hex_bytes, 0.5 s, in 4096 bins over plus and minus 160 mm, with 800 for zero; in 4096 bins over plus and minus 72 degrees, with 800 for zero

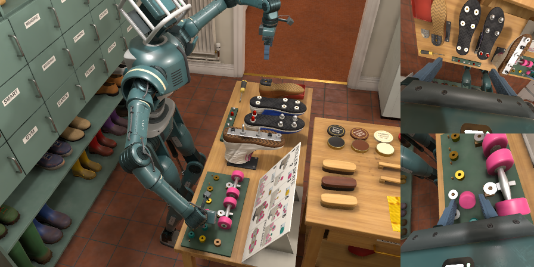R -59 1226 889, 15 77 62, 97 0 -23, 52. L 253 823 1474, 0 100 0, -27 0 -96, 110. Base. Camera 1257, -4 66 75, 100 7 0

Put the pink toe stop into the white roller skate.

8047FC864800800800875800800800800800800000800800800
